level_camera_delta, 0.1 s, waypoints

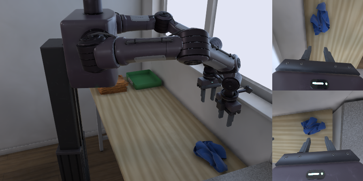R 390 597 877, 8 98 15, 32 12 -94, 49. L 365 597 1072, 3 100 1, -97 4 -26, 43. Base. Camera 892, -1 45 89, 100 1 0

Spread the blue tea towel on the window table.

R511497497500482496500 L507496500 B500500500
